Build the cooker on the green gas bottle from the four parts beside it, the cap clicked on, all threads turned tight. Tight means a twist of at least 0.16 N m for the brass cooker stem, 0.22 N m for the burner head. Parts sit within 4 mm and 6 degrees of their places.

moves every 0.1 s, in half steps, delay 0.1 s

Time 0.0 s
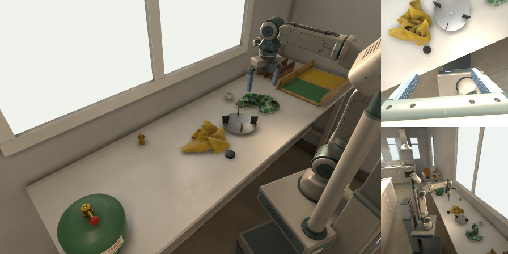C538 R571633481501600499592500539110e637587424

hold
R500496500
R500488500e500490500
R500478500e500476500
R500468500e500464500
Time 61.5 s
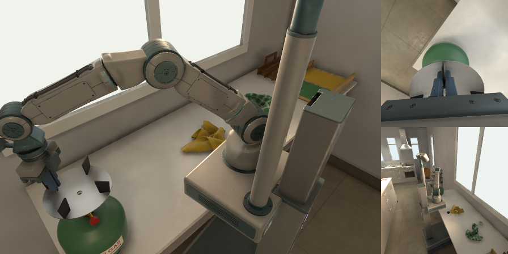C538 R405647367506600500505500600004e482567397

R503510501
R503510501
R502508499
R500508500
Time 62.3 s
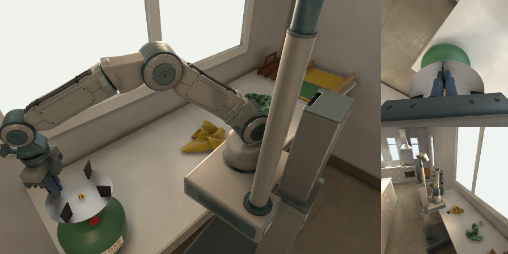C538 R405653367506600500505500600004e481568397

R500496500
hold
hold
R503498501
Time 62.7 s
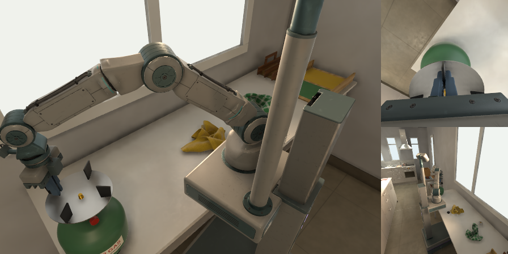C538 R405653367506600500505500600004e482568396

hold
hold
R503500501500500500518
hold
hold
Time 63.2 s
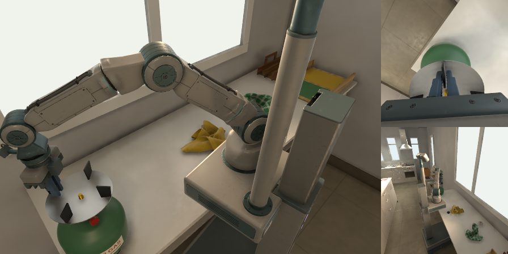C538 R406653367506600500505500600021e482568396

hold
hold
hold
R500476500
R502450503
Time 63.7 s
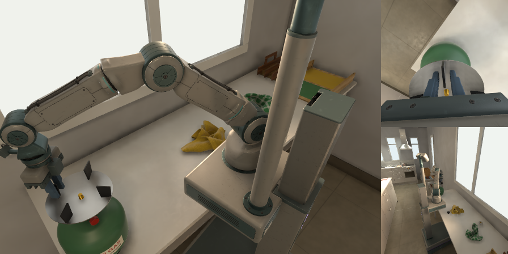C538 R406652367506600500505500600022e482568396

R507428517500498500500
R515422535500496500500
R524430562500494500500
R535446586500494500540
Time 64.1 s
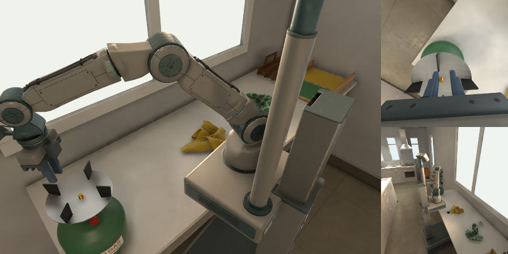C538 R408638372506600500503500600022e486563398

R543466600500494500540
R546482605500494500540
R546494605501494502522
R549500606501494502500
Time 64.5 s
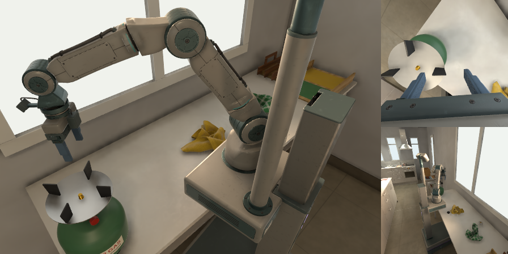C538 R416632392505600500499500600084e496552408

R551506605500494500500
R550510603500494500500
R550514603502494499500
R551518602502494499500
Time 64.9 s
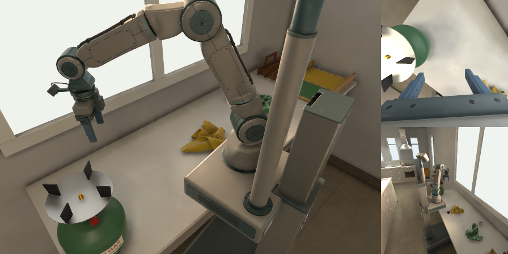C538 R426633414504600500494500600084e506545417

R551520602500494500500
R551522602500494500500
R553522601500494500500
R555524600502494499500
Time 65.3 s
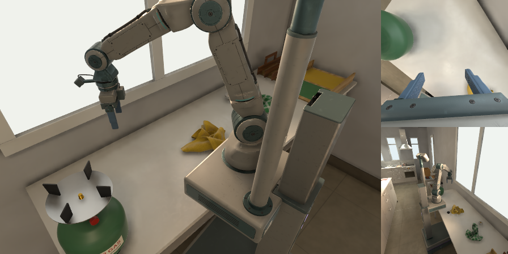C538 R437638435504600500490501599084e513542424

R557526599503494501500
R556528597501494502500
R556528597500494500500
R557528596500494500500
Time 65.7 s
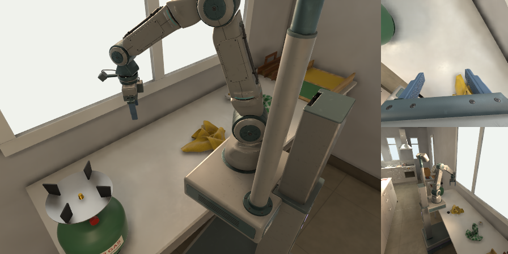C538 R449643456503600500485500599084e518540429

R558530593500494500500
R559530595501494502500
R559532595502494499500
R560534592502494499500
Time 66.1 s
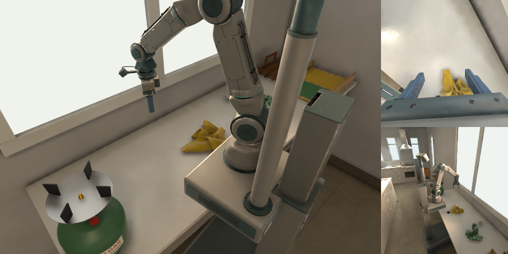C538 R461649476503600500481500598084e520540435

R562534591500494500500
R562534591501494502500
R564534592
R563534590500496500500
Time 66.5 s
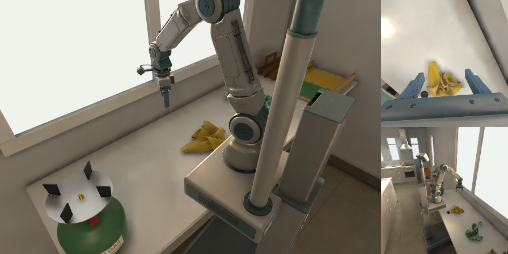C538 R473657495502600500476500597084e519542443

R563534590500494500500
R565536589502492499500
R566536587503494501500e493524557
R566536587501494502500
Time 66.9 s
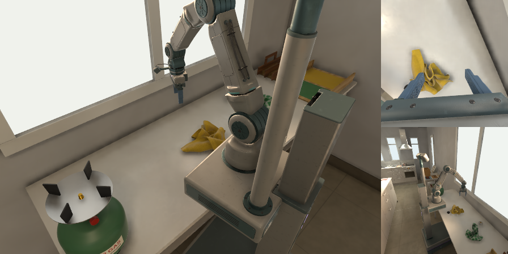C538 R487664513502600500472500596084e518546454

R566536587500494500500
R569538587500494500500
R569538585500494500500
R568538583502494499500
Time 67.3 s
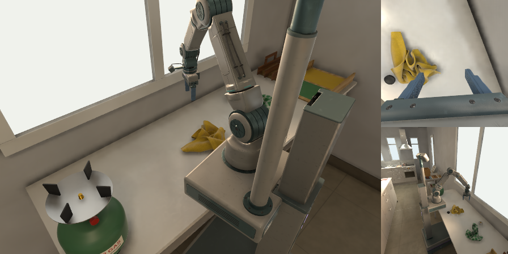C538 R501672532502600500468501595084e519552468

R568538583503494501500
R570538582501494502500
R572538581500494500500
R572540581500494500500
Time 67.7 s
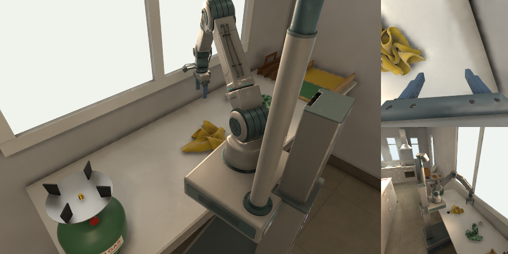C538 R515680549501600500464500593084e524561482

R572540581500494500500e530556561
R574540580501494502500
R574540580503494501500
R574540577502496499500
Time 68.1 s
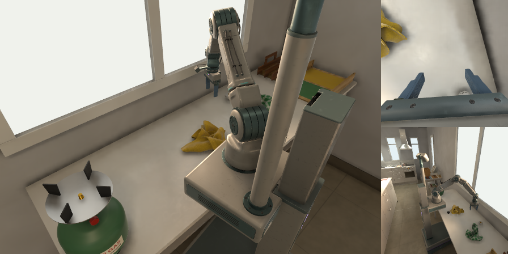C538 R530689566500600500460500592084e531573496

R574540577500494500500
R574540577500494500500
R576542576500494500500
R574540573501494502500
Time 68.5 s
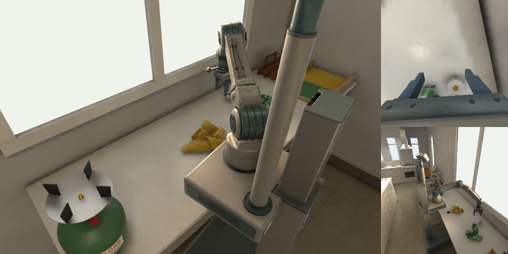C538 R546697582501600500456501590084e541588507

R563534561
R547526547502496499500
R530516531
R518510520
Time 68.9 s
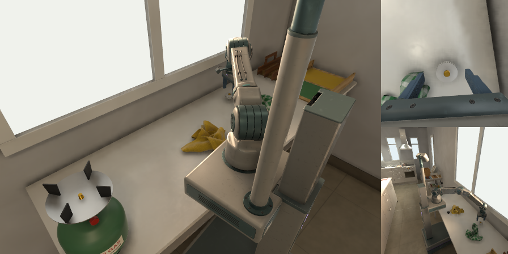C538 R557704594500600500453500588084e550606514

hold
hold
hold
R500500500
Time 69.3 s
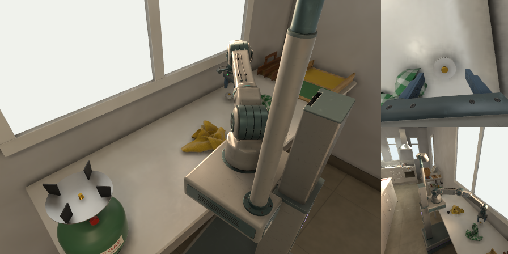C538 R559705595500600500453500588084e552610515

R500502500
R498512501
R496526500
R496540498
R496548498
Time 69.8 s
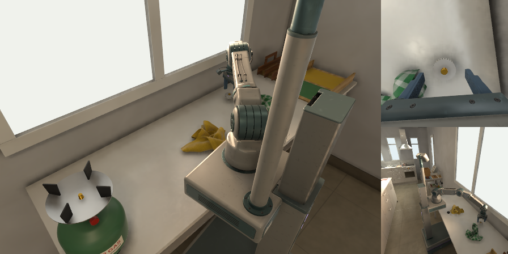C538 R559707596500600500453500588084e551612515

R497540499
R498528501
R500514500
R501510497
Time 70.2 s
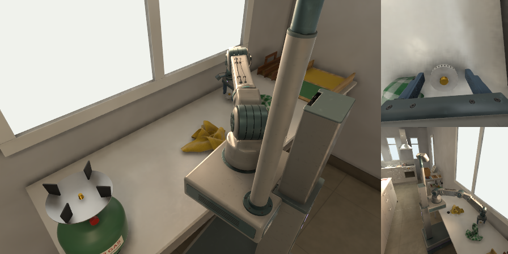C538 R558715595500600500453500588084e551617516

R500504500
hold
hold
R500500500500500500460
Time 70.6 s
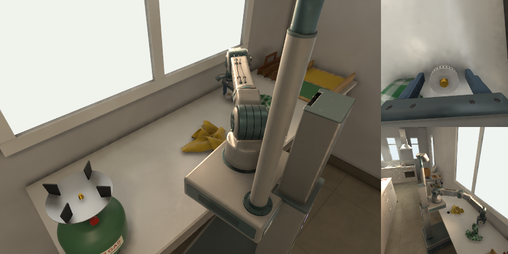C538 R558717595500600500453500588084e552618517

R500500500500500500460
R500500500500500500476
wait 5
R499500498
hold
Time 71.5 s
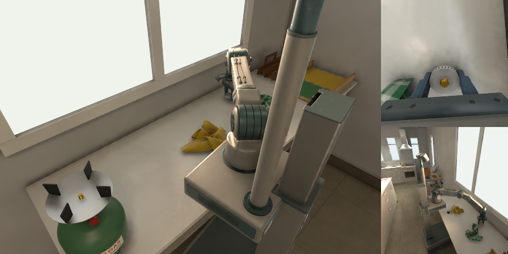C538 R558717595500600500453500588053e552619517

hold
hold
R496482498500496500500
R491462492500492500500
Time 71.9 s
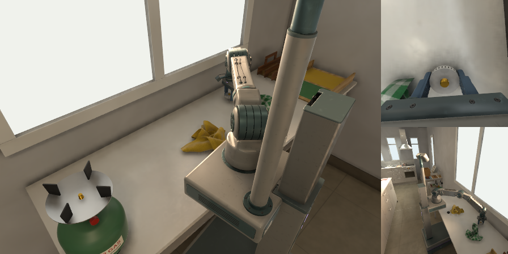C538 R558717595500600500453500588053e551618517

R475444480500486500500e479430487
R459438464500478500500e468412481
R442436450500472500500
R430438439498468501500
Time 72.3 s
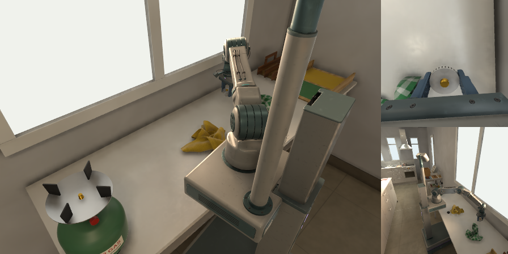C538 R552705590500600501442500582053e548605514

R424442431498468501500
R420446428500468500500
R422448427499468498500
R422450425497468499500
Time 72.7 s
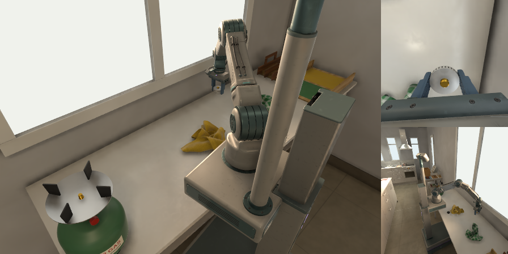C538 R536694576500600501425499566053e541585505

R424454424498468501500
R423454422500466500500
R425454421500466500500e470440443
R425456421498468501500
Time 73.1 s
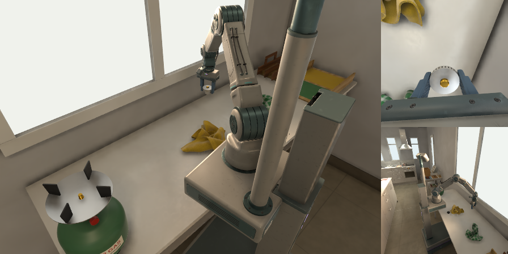C538 R520684560500600501411500546053e535570494

R426458420498468501500
R427458417500468500500
R428460414500468500500
R430460413499468498500
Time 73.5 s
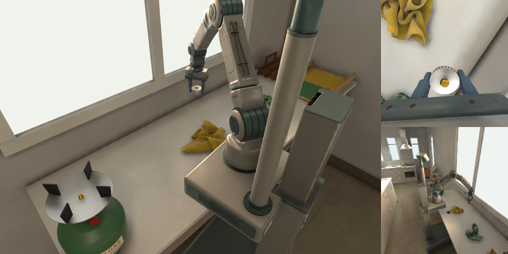C538 R505675542500600501403500524053e530559482

R431460413497468499500
R431460413498468501500
R433462412500466500500
R435462411500466500500
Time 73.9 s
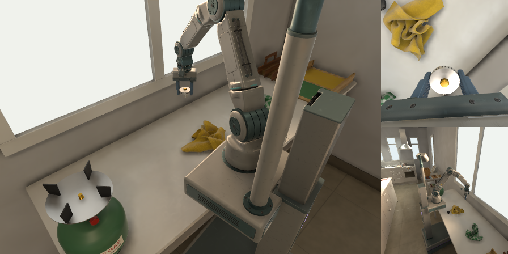C538 R491667524500600500400500501053e528551470

R436462408500468500500
R439462406498468501500
R441464405498468501500
R441464405500468500500
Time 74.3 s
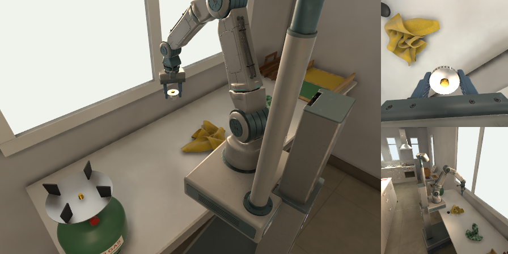C538 R478659505500600500403500477053e527545458

R442466402499468498500
R442466402499468498500
R446466402498466501500
R448466401498466501500
